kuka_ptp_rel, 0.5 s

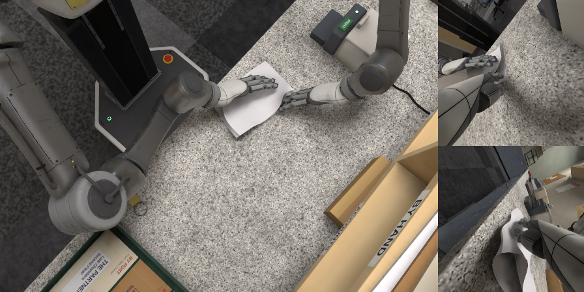R joints 61 30 -114 111 -15 -48 55, 453 52 -7, 49 -2 -87, 10 99 3, 40, tips 30 104 101, 28 154 104, 5 166 110, -19 156 105. L joints 81 41 -125 66 -28 49 11, 636 168 23, 38 -25 -89, 92 25 32, 39, tips 30 -105 101, 28 -155 105, 5 -165 110, -19 -156 105. Torso joints 850. Camera 623 -233 953, -15 17 -97, 75 66 -1

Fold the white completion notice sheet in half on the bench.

R: PTP_REL {A1 -0.53, A2 -0.37, A3 -0.15, A4 0.75, A5 -0.22, A6 -1.29, A7 -0.26}
R: GRIP(40.3)
R: SET_thumb({thumb_x -0.3, thumb_y 0.9, thumb_z -0.1})
L: GRIP(37.9)
L: SET_middle({middle_x -1.0, middle_y -0.2, middle_z 0.4})
